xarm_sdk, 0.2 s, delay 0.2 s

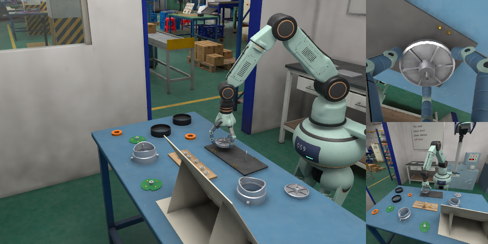R 428 -193 52, -1 1 -100, -1 -100 -1, 83, tips 0 -50 146, 43 24 146, -43 24 146. Base. Camera 1262 940 749, -44 -81 -39, -88 48 0
arm.set_servo_cartesian([428.2, -193.5, 52.3, -179.7, 0.4, -0.4])
arm.set_gripper_position(497)
arm.move_thumb(0.0, -49.9, 146.4)
arm.move_index(43.1, 24.0, 146.4)
arm.move_middle(-43.1, 24.2, 146.4)
base.move(0.0, 0.0, 0.0)

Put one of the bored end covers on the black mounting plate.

arm.set_servo_cartesian([428.5, -193.6, 27.7, -179.7, 0.2, -0.4])
arm.set_gripper_position(408)
arm.move_thumb(0.0, -33.5, 143.8)
arm.move_index(21.0, 11.9, 141.6)
arm.move_middle(-21.8, 11.0, 141.5)
